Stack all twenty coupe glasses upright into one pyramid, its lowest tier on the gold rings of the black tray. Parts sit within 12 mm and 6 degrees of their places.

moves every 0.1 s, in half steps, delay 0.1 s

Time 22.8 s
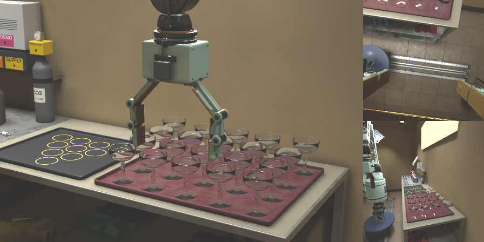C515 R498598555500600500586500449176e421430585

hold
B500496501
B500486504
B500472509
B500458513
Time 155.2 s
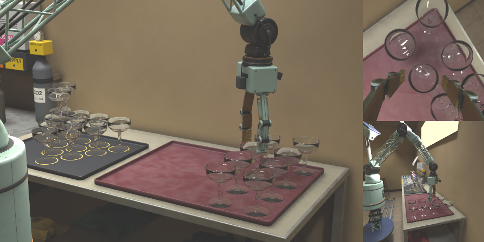C515 R558635686500600500530500404106e488462651

R500512500
hold
hold
R500498500500500500469
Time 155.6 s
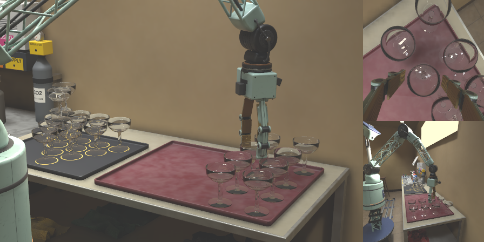C515 R558638686500600500530500404106e489464652

hold
hold
hold
hold
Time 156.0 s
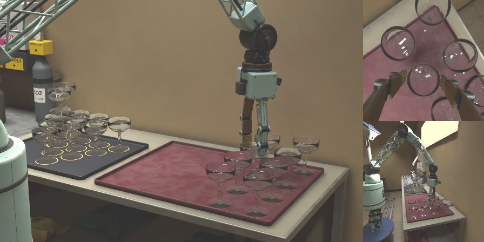C515 R558638686500600500530500404091e489464652

hold
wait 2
R500500500500500500490
R500494500
R500484500
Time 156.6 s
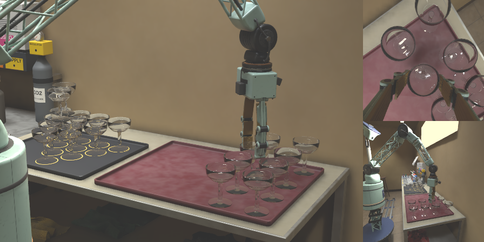C515 R558638686500600500530500404082e489464651

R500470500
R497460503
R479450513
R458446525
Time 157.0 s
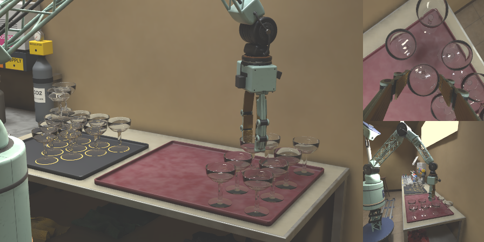C515 R558632687500600500530500404082e487461650

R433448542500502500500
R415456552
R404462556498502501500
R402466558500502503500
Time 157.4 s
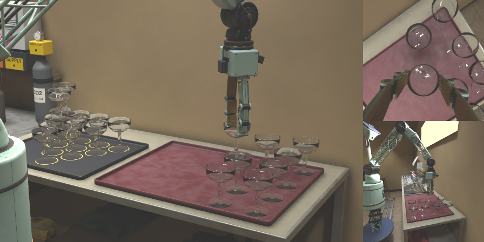C515 R543622695502600500528500404082e476451653

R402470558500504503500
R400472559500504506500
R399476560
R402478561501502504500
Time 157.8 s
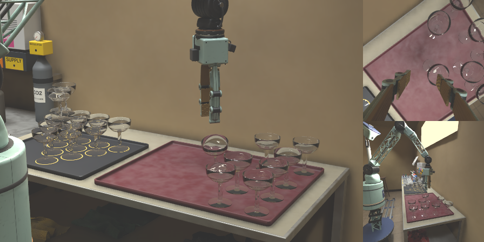C515 R523615707502600500526499403073e461443659

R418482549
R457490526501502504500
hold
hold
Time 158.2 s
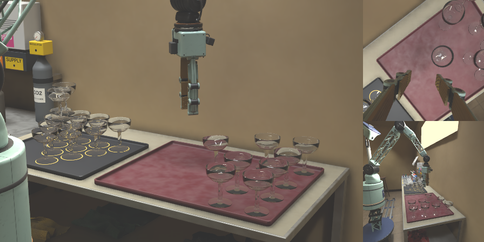C515 R509612715502600499525499403072e451438663

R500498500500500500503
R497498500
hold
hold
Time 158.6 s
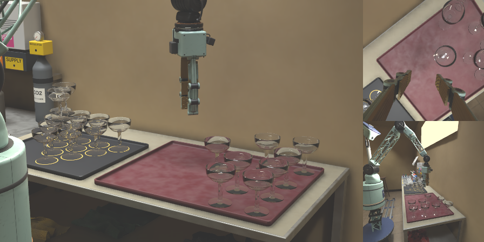C515 R509612715502600499525499403072e451438663

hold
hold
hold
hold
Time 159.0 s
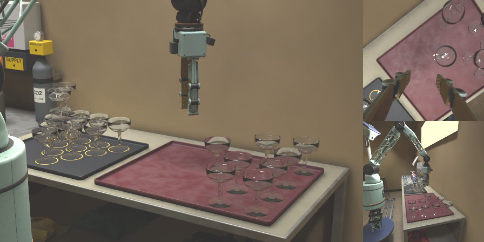C515 R509612715501600499525499403075e451438663

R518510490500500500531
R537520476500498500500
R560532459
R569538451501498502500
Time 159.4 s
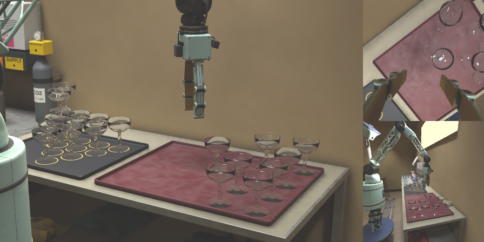C515 R514615712501600499526499403104e454440663

R575546449501496502500
R570548453
R551542464500498500500
R533532477
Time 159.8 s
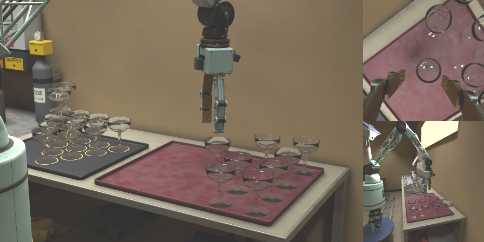C515 R529624702499600500528500404106e467447659

R515518490
R503506497
hold
hold
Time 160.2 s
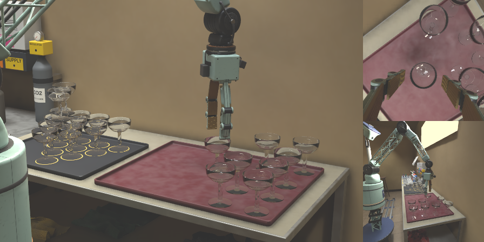C515 R532627700499600500528500404106e471450659

R500514500500502497500
R498528501502506499500
R498542501
R500544500500502500500
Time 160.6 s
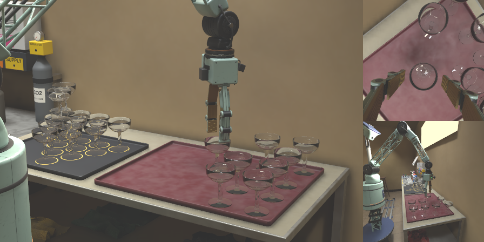C515 R531631700500600500525500403106e472451660

R500536500
R500524500
R500512500
hold
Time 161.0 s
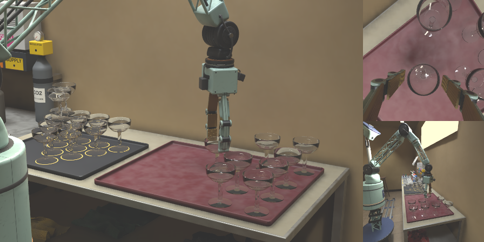C515 R531638700500600500525500403106e476456662

hold
R500498500500500500468
hold
hold
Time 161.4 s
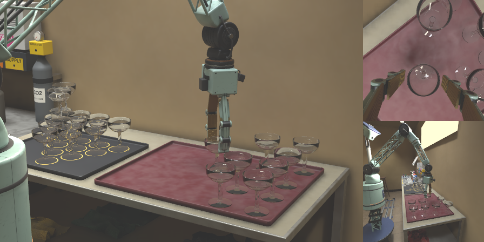C515 R531638700500600500525500403104e476456662

hold
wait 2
R500498500
R500494500
R500484500500500500490
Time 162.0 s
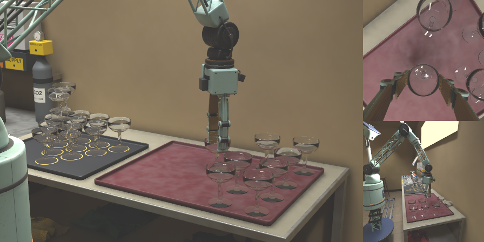C515 R531638700500600500525500403081e476456662

R500472500
R496460501
R482450510
R464444523500502500500
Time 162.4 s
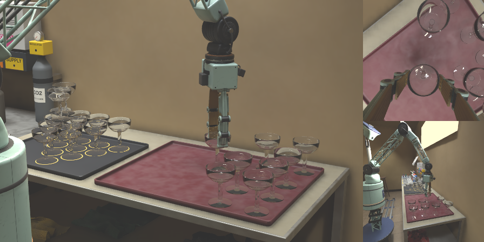C515 R531633700500600500525500403081e473453661

R438444538
R420452548
R409458557498502501500
R408462558
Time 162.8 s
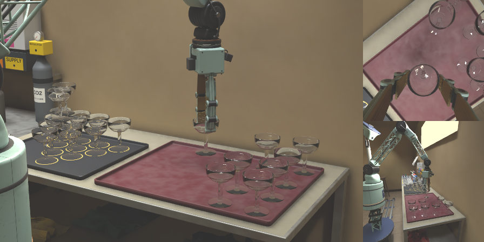C515 R520622707501600501524500403081e462444662

R406468557500502503500
R404470556501502504500
R403472559501502504500
R403472559501502504500
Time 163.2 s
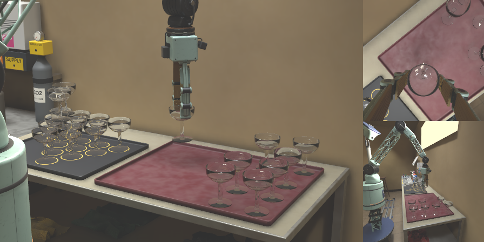C515 R500615719502600500523499403081e447438667

R406476560501504504500
R405476561
R405478561501502504500
R402480561501502504500
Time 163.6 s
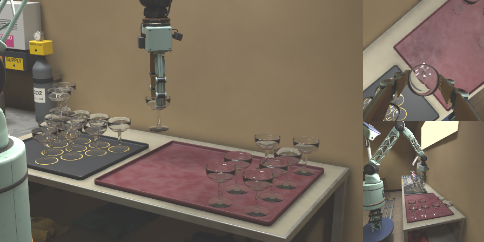C515 R481609731502600500520499402081e434434671

R403480559503504503500
R402480561
R402482561501502504500
R403484562501502504500
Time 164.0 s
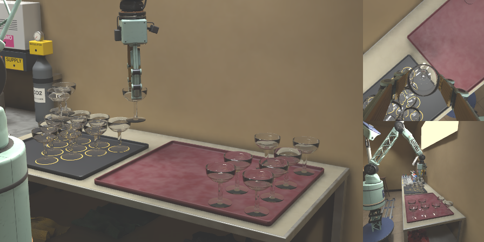C515 R461605742502600500518500402081e421431676

R403486562501504504500
R402486561
R402490561503502503500
R403494559
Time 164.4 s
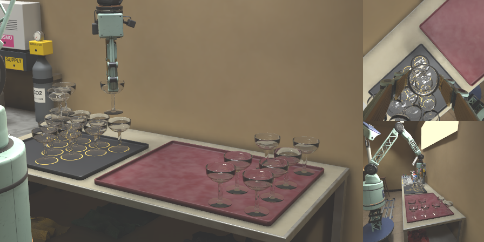C515 R440602755501600500516499401081e409431681

R406498560501502502500
R412502557
R431510546501502504500
R455514528
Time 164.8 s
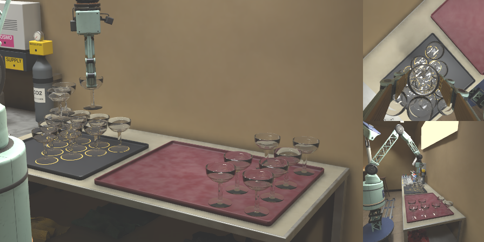C515 R421601766502600499515499401081e398432687

R479512513
hold
R501500502
hold
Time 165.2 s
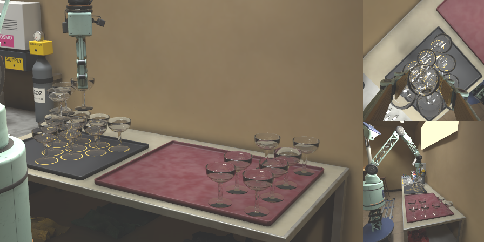C515 R415603770500600500514500401081e396434690

hold
hold
R500514500
R500528500
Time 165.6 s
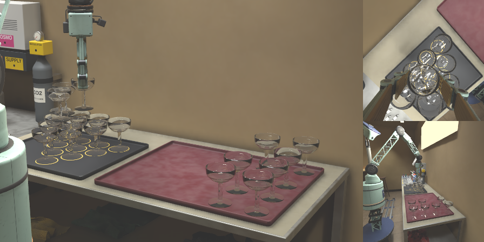C515 R415603770500600500514500401081e397434690

R500536500
R500528500
R502518499
R500512500502500499525
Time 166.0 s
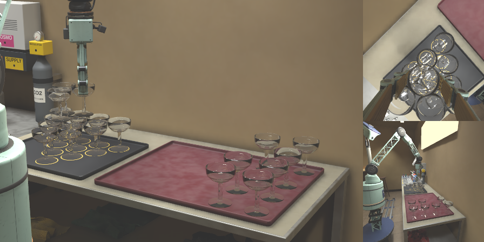C515 R415609770500600500514500401081e397437693

hold
hold
R500502500
hold
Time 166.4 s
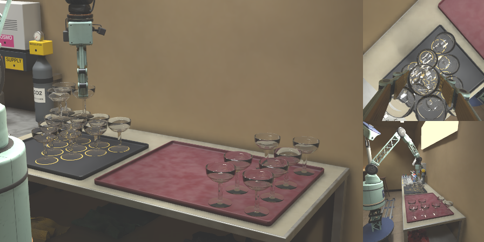C515 R415611770500600501514500401092e397438694

hold
hold
hold
R500476500
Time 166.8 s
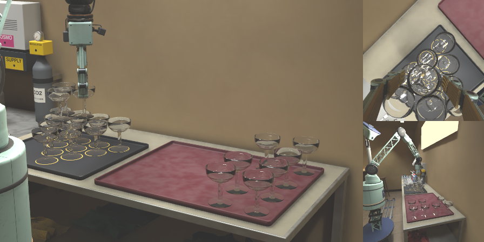C515 R415611770500600500514500401106e397438694

R503454497
R514444488500496500500
R530458477498490501500
R553476454498484501500
